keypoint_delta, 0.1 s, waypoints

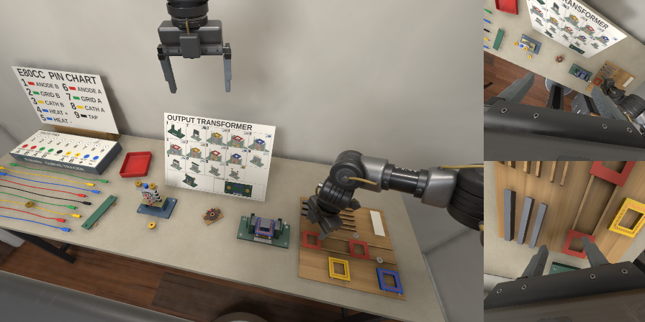R 250 685 315, 0 100 0, 32 0 -95, 65. L -92 239 439, 0 100 0, 100 0 4, 110. Base. Camera 738, 0 74 67, 100 0 0

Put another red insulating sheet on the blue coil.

R490509474538501501461499494 L501500499499499500499499502 B501500500
